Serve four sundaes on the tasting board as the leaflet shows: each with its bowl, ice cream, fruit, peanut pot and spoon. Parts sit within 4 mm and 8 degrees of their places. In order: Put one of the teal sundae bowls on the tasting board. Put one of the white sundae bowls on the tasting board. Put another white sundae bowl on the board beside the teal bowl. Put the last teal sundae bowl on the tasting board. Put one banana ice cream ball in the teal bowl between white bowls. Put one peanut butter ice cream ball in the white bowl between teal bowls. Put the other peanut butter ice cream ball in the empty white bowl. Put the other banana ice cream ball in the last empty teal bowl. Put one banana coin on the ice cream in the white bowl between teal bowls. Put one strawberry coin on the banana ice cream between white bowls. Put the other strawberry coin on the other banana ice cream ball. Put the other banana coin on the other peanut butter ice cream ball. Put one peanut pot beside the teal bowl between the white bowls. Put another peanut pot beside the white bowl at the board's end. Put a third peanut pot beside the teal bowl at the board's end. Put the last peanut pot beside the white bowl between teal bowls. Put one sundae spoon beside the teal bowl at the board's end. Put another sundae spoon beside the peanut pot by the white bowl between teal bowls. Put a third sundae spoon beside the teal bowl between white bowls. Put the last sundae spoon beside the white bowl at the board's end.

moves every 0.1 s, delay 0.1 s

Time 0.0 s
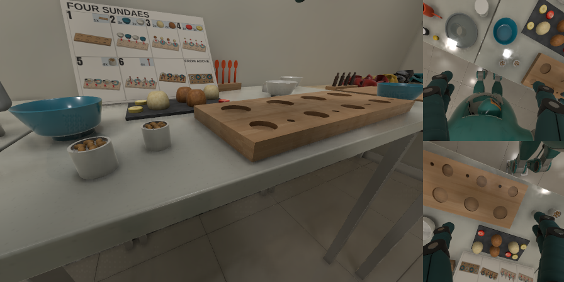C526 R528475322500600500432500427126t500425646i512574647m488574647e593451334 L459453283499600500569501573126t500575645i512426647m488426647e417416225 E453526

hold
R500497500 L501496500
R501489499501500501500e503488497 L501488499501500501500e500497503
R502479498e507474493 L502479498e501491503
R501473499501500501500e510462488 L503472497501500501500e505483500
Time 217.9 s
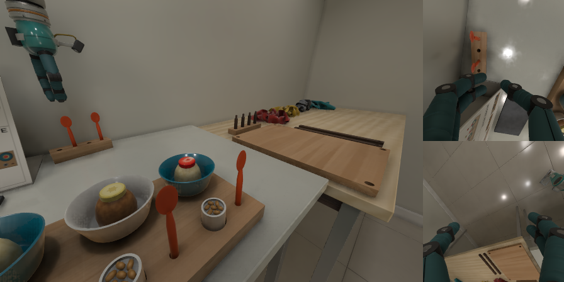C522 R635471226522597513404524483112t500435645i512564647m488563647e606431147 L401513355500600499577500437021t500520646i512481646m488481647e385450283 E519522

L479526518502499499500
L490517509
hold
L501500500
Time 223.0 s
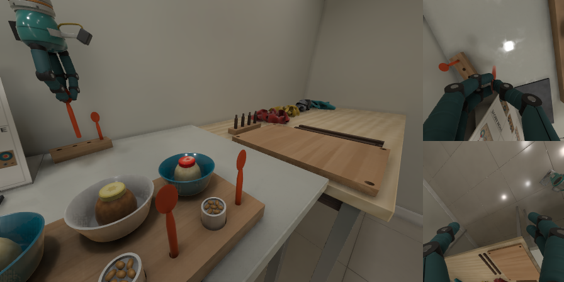C522 R635471226522597513404524483112t500435645i512564647m488563647e606431148 L420510342499600501524502403000t500506645i512492646m488495646e381448278 E519522

L524495482500518500500t500484491m500516492
L523495482499518500500
L523494482499518500500e502494500
L523494481500518500500
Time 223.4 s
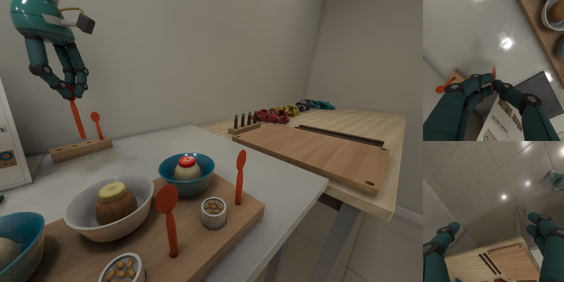C522 R635471226522597513404524483112t500435645i512564647m488563647e606431148 L430507334499600501496501400000t500506645i512492646m488495646e381446278 E519522

L524495481500518499500
L523495482500518499500
L523495482500518500500
L523494481500518500500
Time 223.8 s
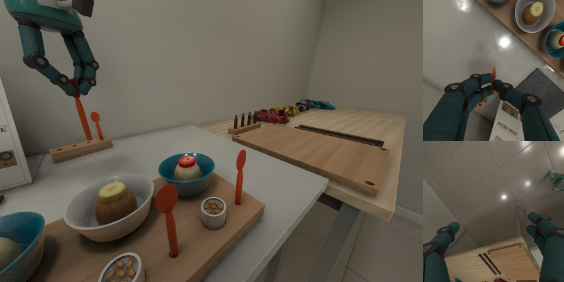C522 R635471226522597513404524483112t500435645i512564647m488563647e606431148 L441505326500600502469502405000t500506645i512492646m488495646e383445279 E519522

L523495482500518500500
L523495482500518500500
L523495482499518500500
L523494482499518500500e510493507
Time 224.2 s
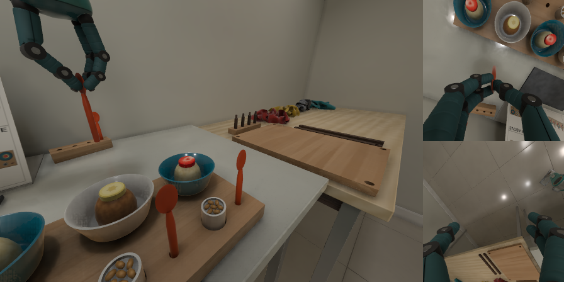C522 R635471226522597513404524483112t500435645i512564647m488563647e606431148 L450503319500600503446502416000t500506645i512492646m488495646e385444281 E519522

L523494481500519500500e510492506
L523494481500518499500e511494507
L523495482500518499500e513496509
L523496482500518500500e514495510
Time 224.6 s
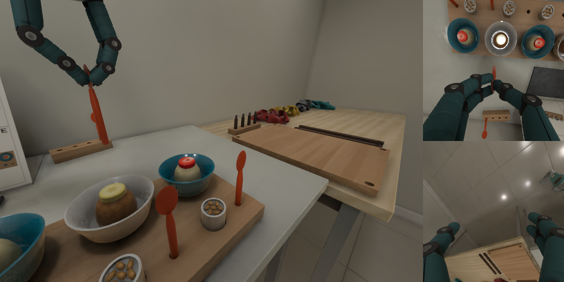C522 R635471226522597513404524483112t500435645i512564647m488563647e606431148 L461500310501600502423502436000t500506645i512492646m488495646e391441285 E519522

L523494482500518500500
L523495481499518500500
L523495482500518499500
L523495482500518499500
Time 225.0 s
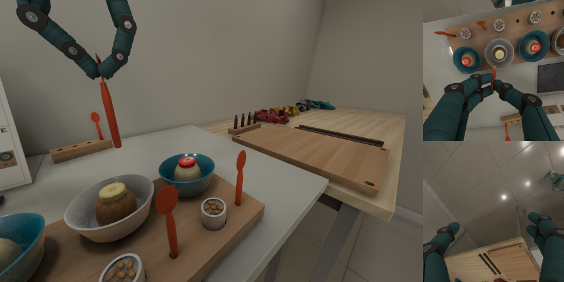C522 R635471226522597513404524483112t500435645i512564647m488563647e606431148 L470498302501600502410502457000t500506645i512492646m488495646e396439288 E519522

L522495483500517500500
L513497490500511500500
L504498497
hold
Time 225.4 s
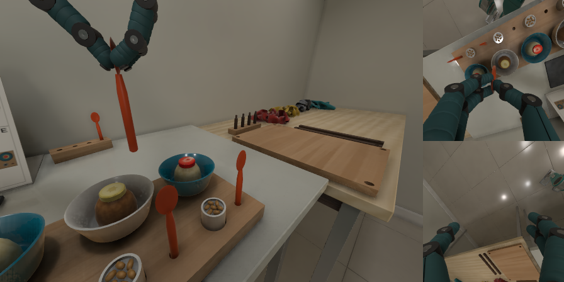C522 R635471226522597513404524483112t500435645i512564647m488563647e606431147 L479496296502600502402502480000t500506645i512492646m488495646e403437292 E519522

hold
hold
hold
B500500501
B500498505
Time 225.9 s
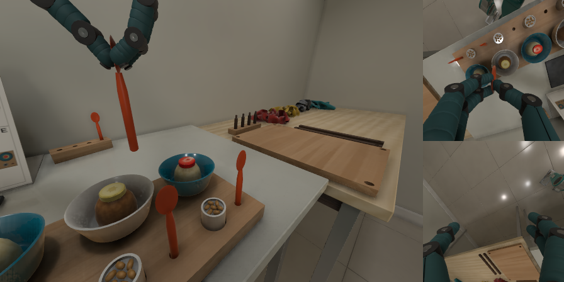C522 R635471226522597513404524483112t500435645i512564647m488563647e606431147 L479496296502600502402502480000t500506645i512492646m488495646e403437292 E519522

Lt500484492i500512495m500517491 B500497510
B500495516
B500494521
B500492526
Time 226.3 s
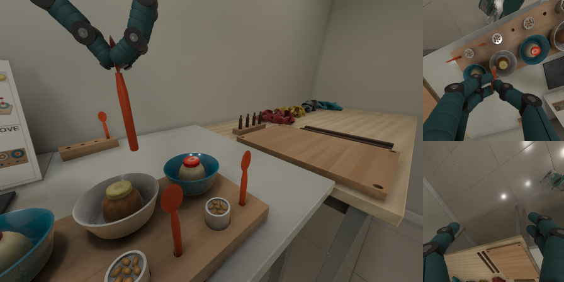C522 R635471226522597513404524483112t500435645i512564647m488563647e606431147 L479496296502600502402502480000t500506645i512492646m488495646e403437292 E519522

B500490531
B501489536
B501488540
B500486545
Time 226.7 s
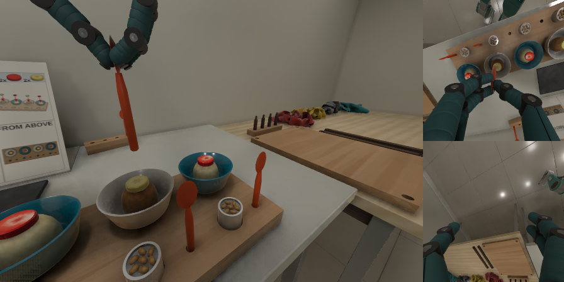C522 R635471226522597513404524483112t500435645i512564647m488563647e606431148 L479496296502600502402502480000t500506645i512492646m488495646e403437292 E519522

B500485549
L500500499 B501484554
B501482558
B501481562
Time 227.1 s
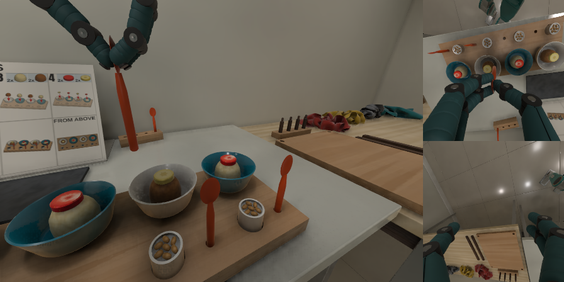C522 R635471226522597513404524483112t500435645i512564647m488563647e606431148 L479496296502600502402503480000t500506645i512492646m488495646e403437292 E519522

B501480566
B502479568
B502478571
B502478574
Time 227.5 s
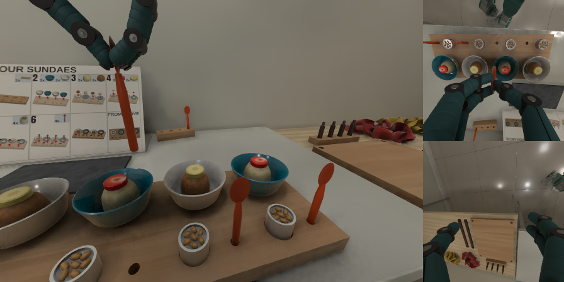C522 R635471226522597513404524483112t500435645i512564647m488563647e606431148 L479496296502600502402503480000t500506645i512492646m488495646e403437292 E519522

B501477576
B501476579
B502476580
L501500500 B502475582
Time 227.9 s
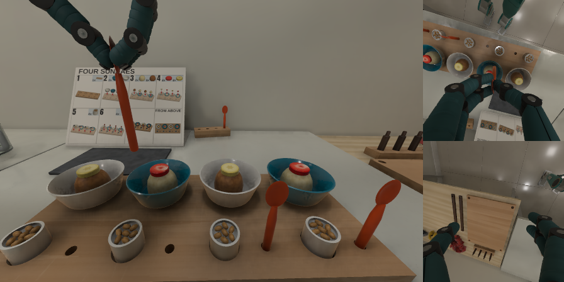C522 R635471226522597513404524483112t500435645i512564647m488563647e603431145 L479496296502600502402503480000t500506645i512492646m488495646e405437295 E519522

B502475583
B502475584
B502474584
B502474585
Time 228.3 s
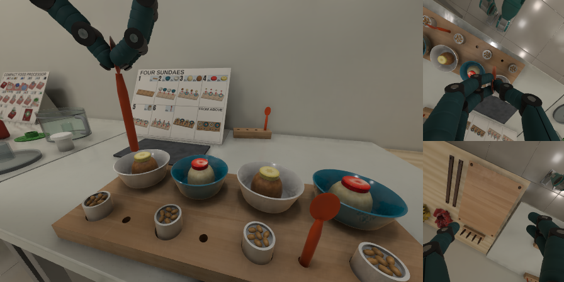C522 R635471226522597513404524483112t500435645i512564647m488563647e606431148 L479496296502600502402503480000t500506645i512492646m488495646e403437292 E519522

B502474585
B502475584
B502475583
B502475582
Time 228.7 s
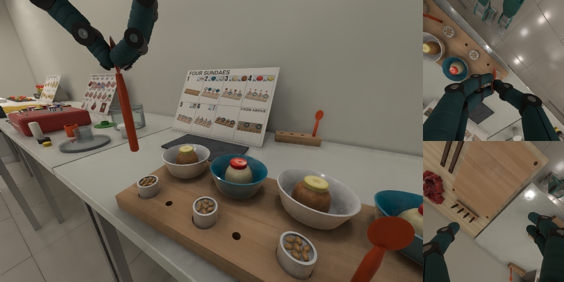C522 R635471226522597513404524483112t500435645i512564647m488563647e606431148 L479496296502600502402503480000t500506645i512492646m488495646e403437292 E519522

B502475580
B502476578
B502477577
B501478574
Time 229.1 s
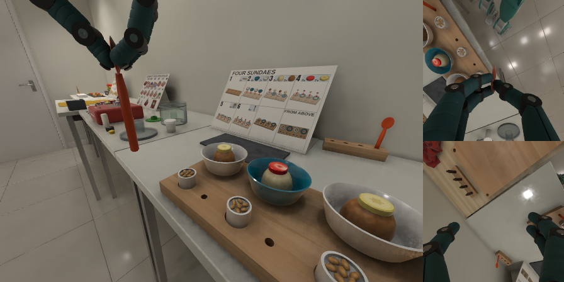C522 R635471226522597513404524483112t500435645i512564647m488563647e606431148 L479496296502600502402502480000t500506645i512492646m488495646e403437292 E519522

B501478572
B501479568
B501480565
B501482561
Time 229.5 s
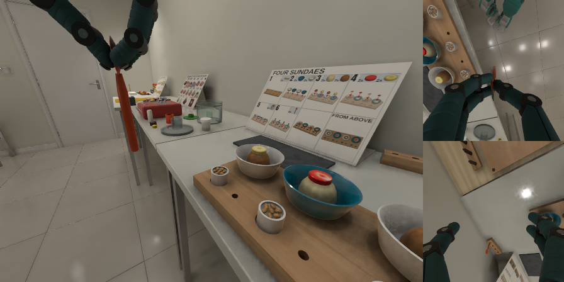C522 R635471226522597513404524483112t500435645i512564647m488563647e606431148 L479496296502600502402502480000t500506645i512492646m488495646e403437292 E519522

B501483558
B501484554
B501485549
B501486545
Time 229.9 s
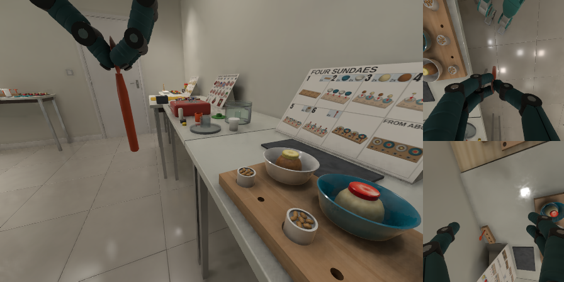C522 R635471226522597513404524483112t500435645i512564647m488563647e606431148 L479496296502600502402502480000t500506645i512492646m488495646e403437292 E519522

B500487541
B500489536
B500491531
B500492525
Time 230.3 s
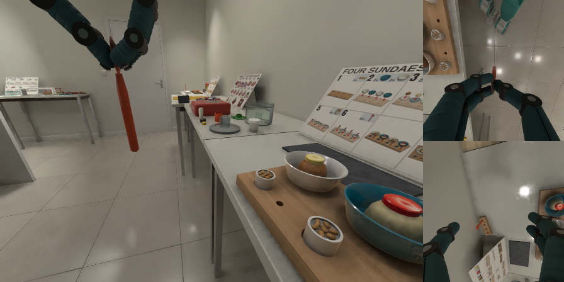C522 R635471226522597513404524483112t500435645i512564647m488563647e606431148 L479496296502600502402502480000t500506645i512492646m488495646e403437292 E519522

B500494520
B500496515
B500497510
B500498505
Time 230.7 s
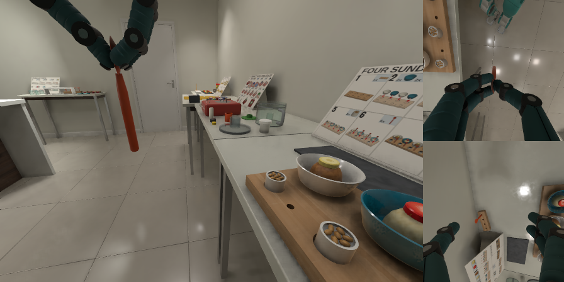C522 R635471226522597513404524483112t500435645i512564647m488563647e605431147 L479496296502600502402502480000t500506645i512492646m488495646e403437292 E519522

hold
hold
hold
L517503493
L534508486
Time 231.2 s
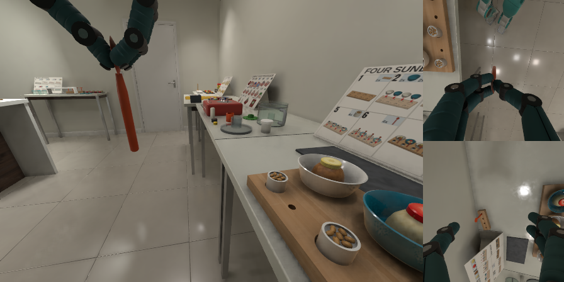C522 R635471226522597513404524483112t500435645i512564647m488563647e606431147 L479496296502600502402502480000t500506645i512492646m488495646e403437292 E519522

L543511483
L545511483e548495515
L545511482e550495511
L545511482e551498508
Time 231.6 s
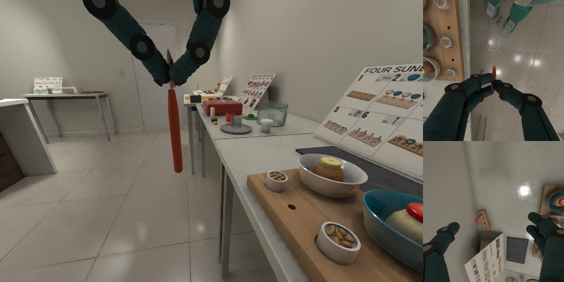C522 R635471226522597513404524483112t500435645i512564647m488563647e606431148 L499501288502600502402502480000t500506645i512492646m488495646e427435300 E519522

L545511482500499499500e550500505
L545512482e550503502
L545512483e550504499
L545511483e549504495
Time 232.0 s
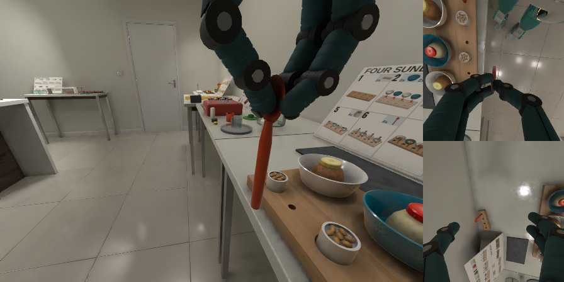C522 R635471226522597513404524483112t500435645i512564647m488563647e606431147 L519506280502600502402502479000t500506645i512492646m488495646e450436301 E519522

L544512482499500500500e548507493
L544511483e546507490
L536514486
L526515489
